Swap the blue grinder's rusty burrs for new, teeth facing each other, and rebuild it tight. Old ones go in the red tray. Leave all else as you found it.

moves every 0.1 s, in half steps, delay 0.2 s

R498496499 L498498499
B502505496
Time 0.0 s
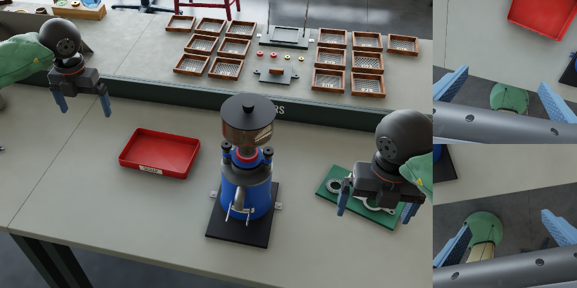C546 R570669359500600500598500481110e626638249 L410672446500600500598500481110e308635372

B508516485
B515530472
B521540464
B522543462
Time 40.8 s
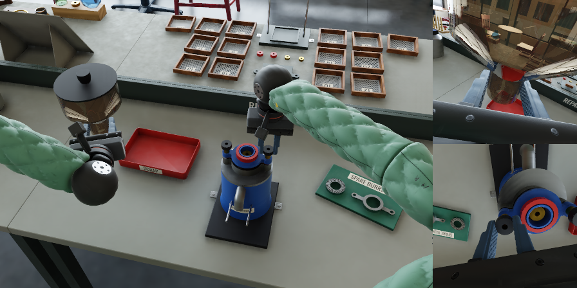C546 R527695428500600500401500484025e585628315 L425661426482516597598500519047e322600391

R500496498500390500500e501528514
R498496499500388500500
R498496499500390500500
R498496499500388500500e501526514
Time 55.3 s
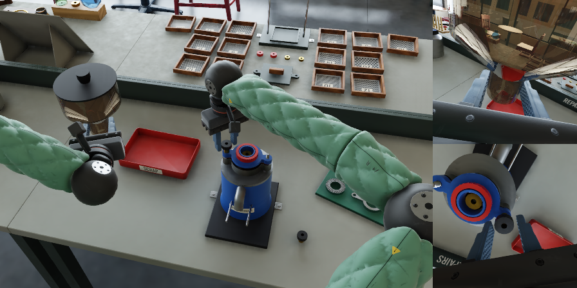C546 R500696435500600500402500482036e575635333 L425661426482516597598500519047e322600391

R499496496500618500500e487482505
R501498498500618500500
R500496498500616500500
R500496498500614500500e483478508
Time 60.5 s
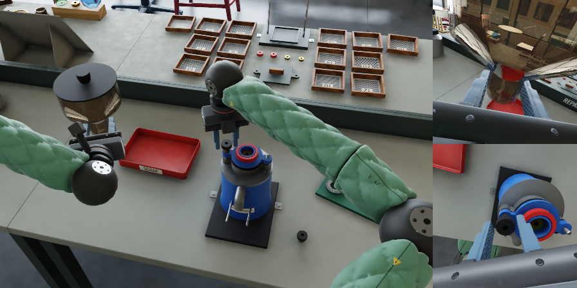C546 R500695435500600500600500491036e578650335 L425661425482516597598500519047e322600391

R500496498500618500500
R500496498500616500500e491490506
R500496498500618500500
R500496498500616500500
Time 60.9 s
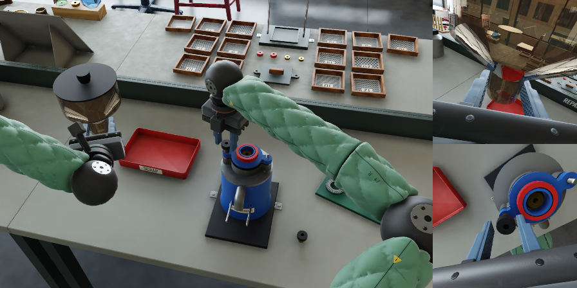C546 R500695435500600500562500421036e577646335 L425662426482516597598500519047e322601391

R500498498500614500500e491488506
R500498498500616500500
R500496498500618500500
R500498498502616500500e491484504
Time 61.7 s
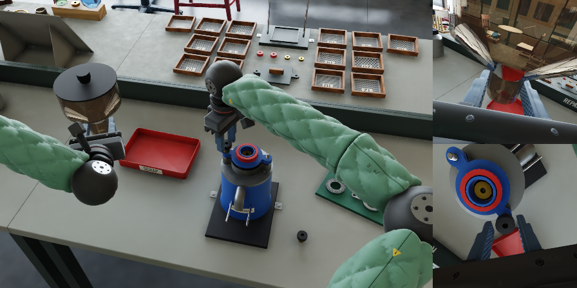C546 R500695435500600500416500446036e576638333 L425661426482516597598500519047e322600391

R500496498500618500500
R500496498500616500500
R500498498500616500500e487482505
R500496498500616500500
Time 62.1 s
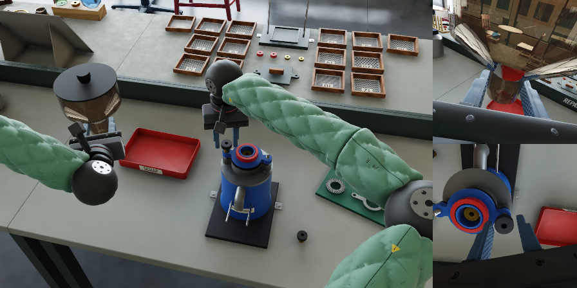C546 R500695435500600500403500523036e574633333 L425661426482516597598500519047e322600391

R500496498500618500500
R500498498500616500500
R500498498500616500500e483476506
R501496498500614498500
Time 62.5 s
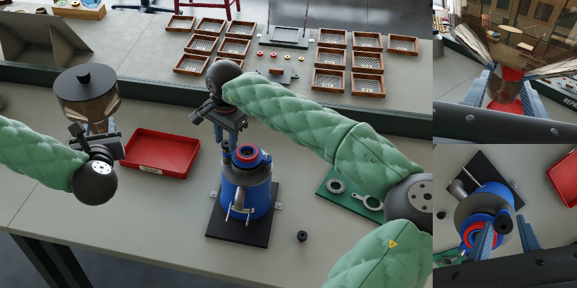C546 R500695435500600500443500582036e573627332 L425661426482516597598500519047e322600391

R499494496500616498500
R499496496500606500500
R500498498500572500500
hold
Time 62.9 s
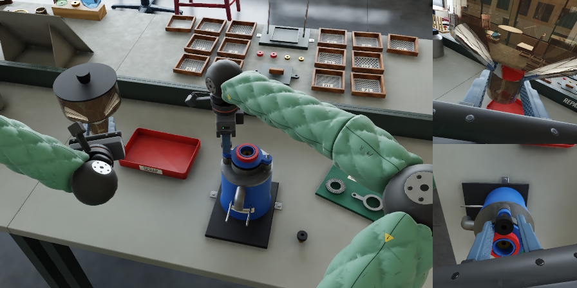C546 R500695435500600500529500596036e570621331 L424661426482516597598500519047e322600391

hold
hold
hold
hold
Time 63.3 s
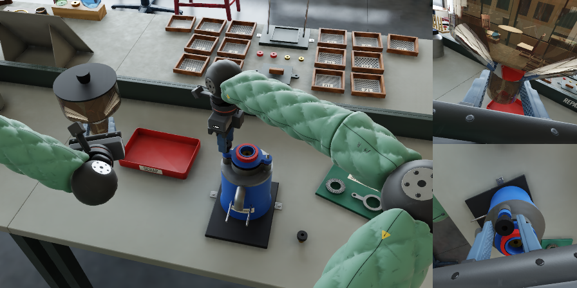C546 R500695435500600499541501591036e569620331 L425661426482516597598500519047e322600391

R501496496
hold
R501498496
hold
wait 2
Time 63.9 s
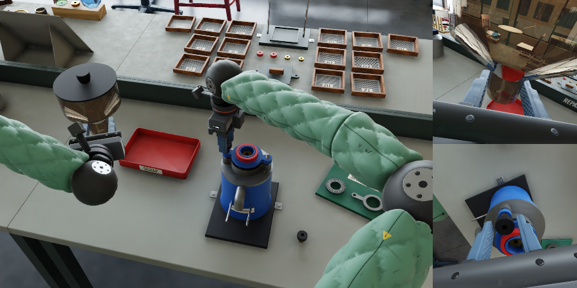C546 R500695435500600499541501591036e570620331 L425661426482516597598500519047e322600391

R500496498500494500463
R500496498500482500500
R500496498500446500500e499520513
R501496498500410500500
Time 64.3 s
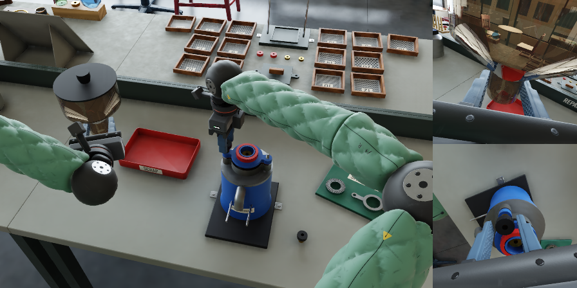C546 R500695435500600499532501595026e570620331 L425661426482516597598500519047e322600391

R501496498500388500500
R501496498500384502500
R501496498500384502500e508538515
R501496498500384500500
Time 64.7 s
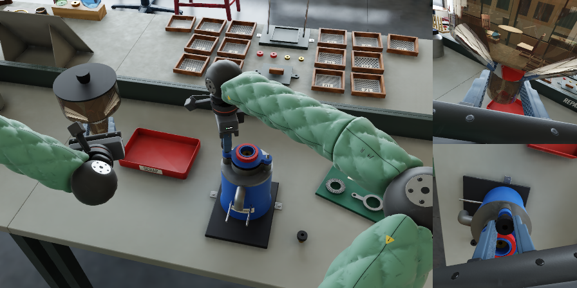C546 R500695435500600499456501590026e572626331 L424661426482516597598500519047e321600391

R500496498502384500500
R500498498502382500500e503536514
R500498498500386500500
R500498498500384500500
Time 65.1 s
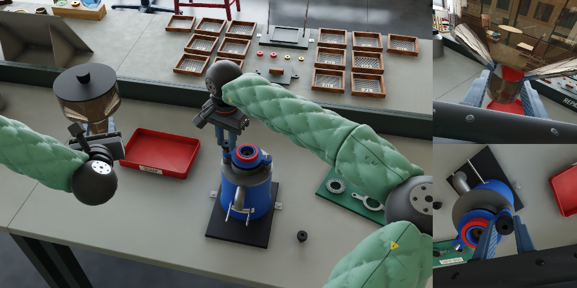C546 R500695435501600500404501529026e574632332 L425661426482516597598500519047e322600391

R500498498500386502500e501532514
R500496498500384502500
R500496498500384500500
R500496498500384500500
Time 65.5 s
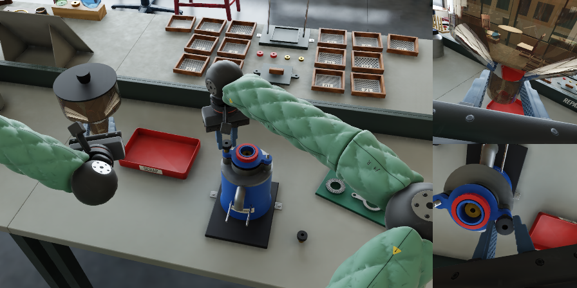C546 R500695435500600500409500459026e576636333 L425661426482516597598500519047e322600391

R500496498500382500500e499528513
R500496498500382500500
R500496498500384500500
R500498498500384500500e499530513
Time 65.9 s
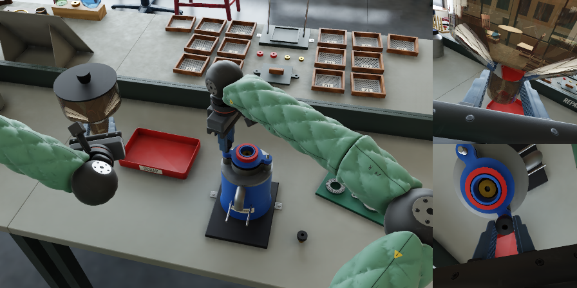C546 R500695435501600500479500402026e577641334 L425661426482516597598500519047e322600391

R498498499500384502500
R498498499498382500500
R500496498498382500500e495524514
R500496498500384500500
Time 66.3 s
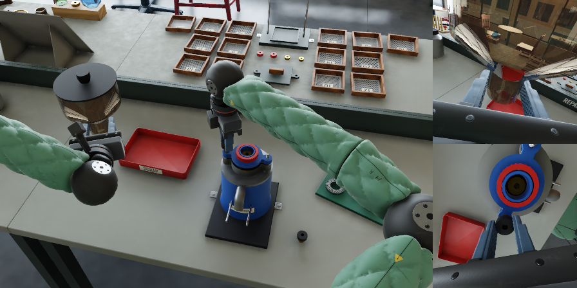C546 R500695435500600500549500413026e577646335 L425661426482516597598500519047e322600391

R499496496500384500500
R499496496500384500500e496524511
R499496496500384500500
R499496496500390500500
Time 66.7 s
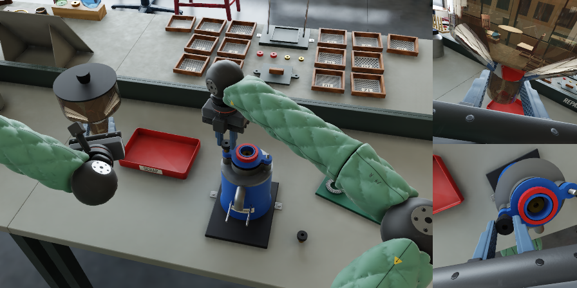C546 R500695435500600500599500486025e578649335 L425661426482516597598500519047e322600391

R499496496500428500500
R499498496500472500500
hold
hold
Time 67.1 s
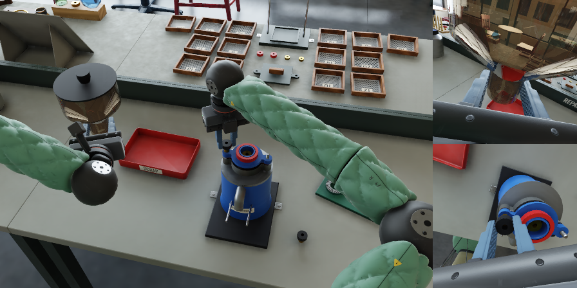C546 R500695435500600500596500528025e578652335 L425661426482516597598500519047e322600391

R500498498500500500500
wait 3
R500498498500506500511
R499498496500520500500
R499496496500556500500
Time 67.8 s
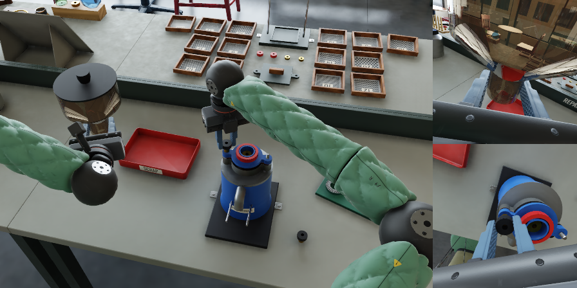C546 R500695435500600500596500527031e578652336 L425661426482516597598500519047e322600391

R500496498500592500500
R500496498500610500500e493492506
R500496498500614500500
R500496498500614500500e493486504
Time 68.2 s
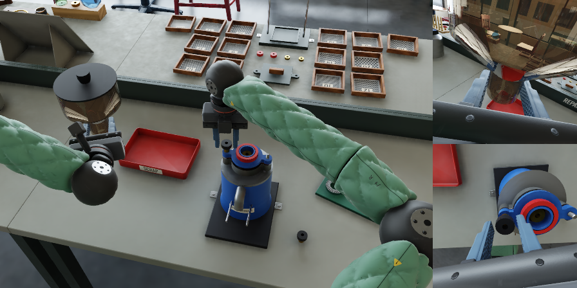C546 R500695435500600500593500463036e578650335 L425661426482516597598500519047e322600391

R500498498500618502500
R500496498500616500500
R501496498500614500500
R500496498500616500500e491486506
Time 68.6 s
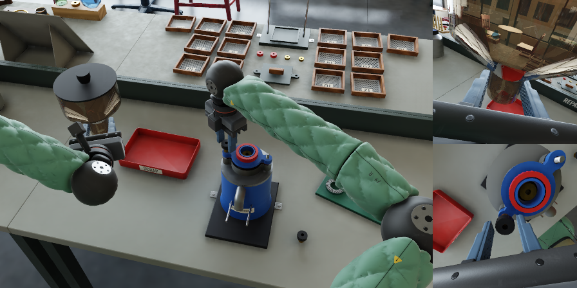C546 R500695435500600500536500407036e577647335 L425661426482516597598500519047e322600391

R501498498500618500500
R500496498502614500500
R499498496502616500500e491490506
R500496498500614500500
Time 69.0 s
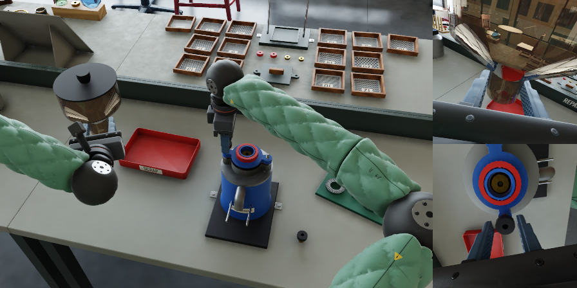C546 R500695435500600500464500407036e577643334 L425661426482516597598500519047e322600391

R500496498500614500500e487484507
R500496498500614500500
R499496496500616500500
R500496498500618500500e488486509
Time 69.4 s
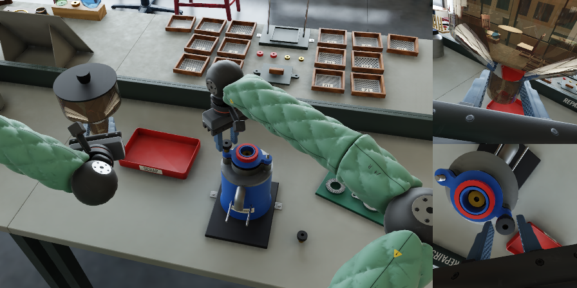C546 R500695435500600500404500472036e576638333 L425661426482516597598500519047e322601391

R500496498500618500500
R500496498500616500500e485478508
R499498496500614500500
R500496498500616500500
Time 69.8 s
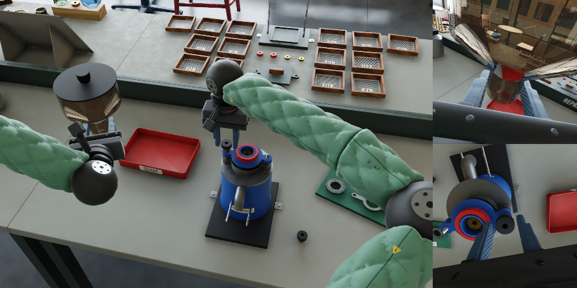C546 R500695435500600500414500552036e575634332 L425661426482516597598500519047e322600391

R499498496500616500500
R500496498500614498500e483476506
R500496498500616498500
R498496499500618500500
